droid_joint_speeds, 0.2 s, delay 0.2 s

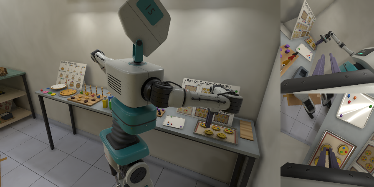R joints 81 31 -92 80 86 -80 88, 525 -157 66, -2 4 -100, 62 78 2, 11. L joints 26 103 -87 116 21 68 -95, 267 263 201, 37 -93 -1, -43 -18 89, 21. Torso joints 392. Base. Camera -369 -756 688, 48 79 -38, 86 -51 1

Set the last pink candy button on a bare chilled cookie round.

[0.00, 0.00, 0.00, 0.00, 0.00, 0.00, 0.00, 0.93, 0.00, 0.00, 0.00, 0.00, 0.00, 0.00, 0.00, 0.83, 0.000, 0.000, 0.000, 0.00]
